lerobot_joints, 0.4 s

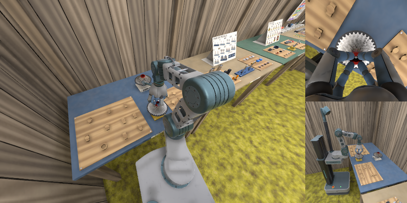R joints 17 -23 -20 134 0 66 91, 439 -28 130, 1 0 -100, 7 -100 0, 20, tips 0 -20 155, 19 0 155, 0 20 155, -20 0 155. Torso joints 551. Base. Camera 13 140 673, 62 -19 -76, -30 -95 0
{"j1.pos": 17.4, "j2.pos": -22.9, "j3.pos": -20.1, "j4.pos": 134.0, "j5.pos": -0.1, "j6.pos": 65.7, "j7.pos": 91.4, "grip.pos": 13, "thumb_x.pos": 0.0, "thumb_y.pos": -19.7, "thumb_z.pos": 154.6, "index_x.pos": 18.9, "index_y.pos": 0.0, "index_z.pos": 155.1, "middle_x.pos": 0.0, "middle_y.pos": 19.5, "middle_z.pos": 154.8, "ring_x.pos": -20.2, "ring_y.pos": 0.0, "ring_z.pos": 154.9, "t1.pos": 550.9, "forward.pos": 0.0, "left.pos": 0.0, "turn_left.pos": 0.0}

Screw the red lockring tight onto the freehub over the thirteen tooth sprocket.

{"j1.pos": 15.6, "j2.pos": -19.9, "j3.pos": -20.1, "j4.pos": 134.6, "j5.pos": -0.3, "j6.pos": 65.4, "j7.pos": 100.3, "grip.pos": 3, "thumb_x.pos": 0.0, "thumb_y.pos": -8.2, "thumb_z.pos": 148.7, "index_x.pos": -0.7, "index_y.pos": 0.0, "index_z.pos": 144.2, "middle_x.pos": 0.0, "middle_y.pos": 0.4, "middle_z.pos": 144.0, "ring_x.pos": 0.5, "ring_y.pos": 0.0, "ring_z.pos": 143.6, "t1.pos": 550.5, "forward.pos": 0.0, "left.pos": 0.0, "turn_left.pos": 0.0}
